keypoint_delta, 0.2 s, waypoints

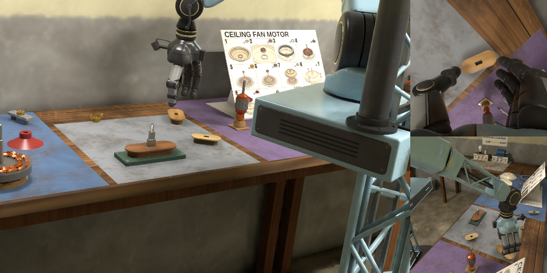R -37 455 1723, -4 100 7, 30 -6 95, 79, tips 0 -52 176, 30 50 178, 0 50 178, -30 51 178. Camera 540, 3 32 95, 100 -10 0

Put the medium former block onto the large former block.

R496500504478498502532503486t500500500i500500500m500501500r500500500
